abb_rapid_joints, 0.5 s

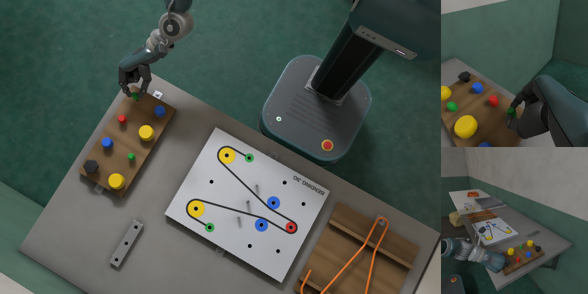R joints 63 100 -105 117 -8 -37 167, 429 -472 66, 63 27 -73, 39 -92 0, 4, tips 15 34 124, 16 62 125, 7 44 64, -10 41 57, -22 41 52. Torso joints 691. Base. Camera 622 -97 1184, -16 -9 -98, -50 87 0
MoveAbsJ [63.2,100.2,-105.4,117.0,-7.6,-37.4,166.6], vmax, fine, tool0;
g_MoveTo 4.2;
Set_thumb [15.2,33.9,123.7];
Set_index [15.5,62.4,124.7];
Set_middle [6.7,43.9,64.0];
Set_ring [-9.6,40.9,56.9];
Set_little [-21.6,41.1,51.7];
Set_torso [691.2];
Set_base [0.0,0.0,0.0];

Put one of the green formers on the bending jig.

MoveAbsJ [61.5,102.1,-100.1,125.6,-5.0,-30.7,154.7], vmax, fine, tool0;
g_MoveTo 0.0;
Set_thumb [15.9,40.8,121.6];
Set_index [16.2,56.1,122.6];
Set_middle [6.7,44.9,63.0];
Set_ring [-10.4,43.7,56.1];
Set_little [-21.6,42.1,50.7];
